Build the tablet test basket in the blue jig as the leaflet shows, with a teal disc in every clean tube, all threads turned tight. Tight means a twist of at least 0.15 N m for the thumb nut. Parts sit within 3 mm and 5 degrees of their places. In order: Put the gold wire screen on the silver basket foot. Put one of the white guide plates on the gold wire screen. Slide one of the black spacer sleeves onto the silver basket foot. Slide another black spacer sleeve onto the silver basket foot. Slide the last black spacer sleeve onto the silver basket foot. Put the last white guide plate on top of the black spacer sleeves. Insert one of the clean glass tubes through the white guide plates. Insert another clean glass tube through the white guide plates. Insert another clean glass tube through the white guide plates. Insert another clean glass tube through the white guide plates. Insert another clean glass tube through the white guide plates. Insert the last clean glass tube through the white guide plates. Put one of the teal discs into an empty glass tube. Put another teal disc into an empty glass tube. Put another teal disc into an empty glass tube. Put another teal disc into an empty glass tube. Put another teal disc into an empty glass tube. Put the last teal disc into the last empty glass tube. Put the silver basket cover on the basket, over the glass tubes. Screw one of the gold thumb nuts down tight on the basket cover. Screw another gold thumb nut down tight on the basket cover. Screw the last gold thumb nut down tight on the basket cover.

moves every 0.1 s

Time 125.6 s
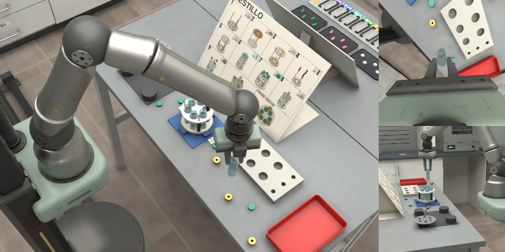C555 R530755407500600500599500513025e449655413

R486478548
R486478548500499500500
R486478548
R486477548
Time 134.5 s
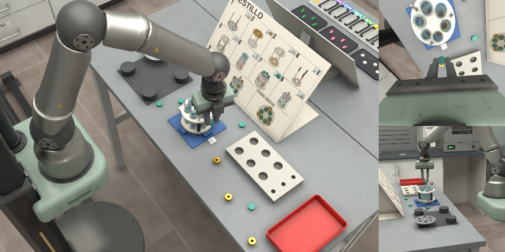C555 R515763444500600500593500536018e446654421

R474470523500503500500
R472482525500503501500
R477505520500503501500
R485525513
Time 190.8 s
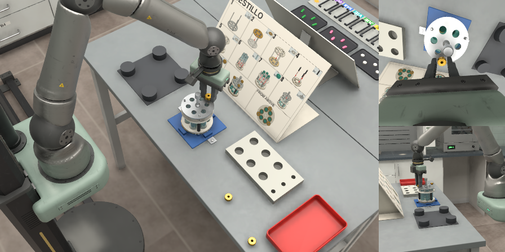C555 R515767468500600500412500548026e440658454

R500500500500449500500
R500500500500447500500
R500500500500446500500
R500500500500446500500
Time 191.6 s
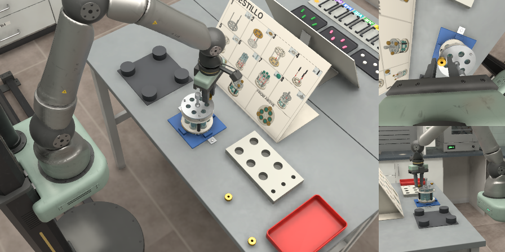C555 R515767468500600500460500408026e444656444

R500500500500446500500
R500500500500446500500
R500500500499446500500
R500500500499446500500
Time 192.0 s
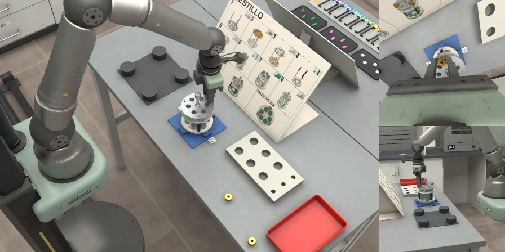C555 R515767468500600500541500409026e446656440

R500500500500446500500
R500500500500447500500
R500500500500446500500
R500500500500446501500
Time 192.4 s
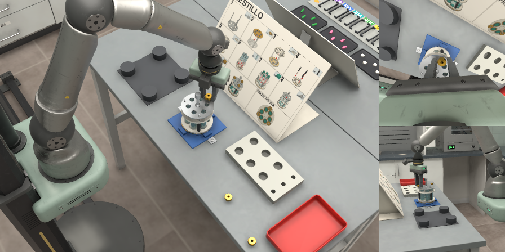C555 R515767468500600500595500469026e448656436

R500500499500446500500
R500500500500446500500
R500500500500447500500
R500500500500453500500
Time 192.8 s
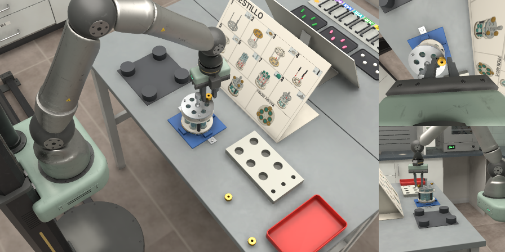C555 R515767468500600500588500548026e450656432

R500500500500465500490
R500500500500494500500
R500501500500524500500
R500501500500543500500
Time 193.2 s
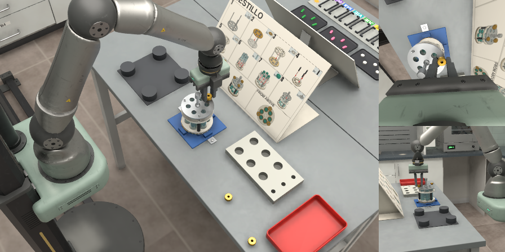C555 R515766468500600500590500543021e450656432

R500500500500552500494
R500500500500555500500
R500500500500554500500
R500500500500554500500
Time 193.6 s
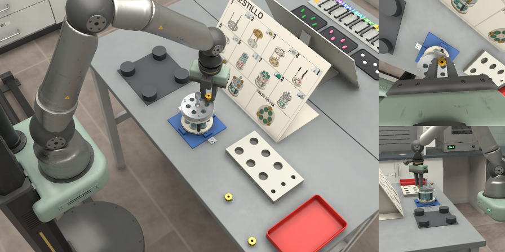C555 R515766468500600500593500462021e448656436

R500500500500554500500
R500500500500554500500
R500500500500554500500
R500500500500554500500
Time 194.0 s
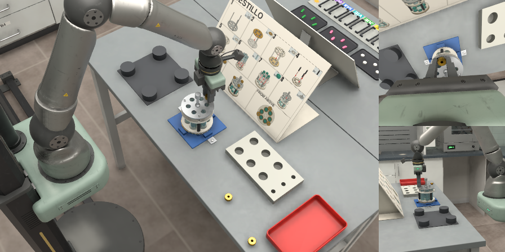C555 R515767468500600500534500406021e446656439

R500500500500554500500
R500500500500554500500
R500500500500554500500
R500500500500554500500
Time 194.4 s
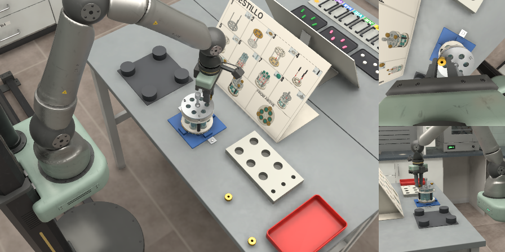C555 R515767468500600500453500412021e445656443

R500500500500554500500
R500500500500553500500
R500500500500554500500
R500500500500554500500
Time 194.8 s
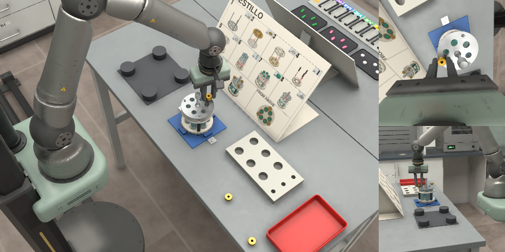C555 R515767468500600500403500475021e443657448

R500500500500554500500
R500500500500554500500
R500500500500554500500
R500500500500554500500
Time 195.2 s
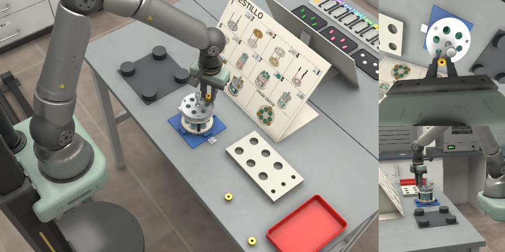C555 R515767468500600500416500555021e441658453

R500500500500553500500
R500500500500547500500
R500500500500538500500
R499500500500522500500
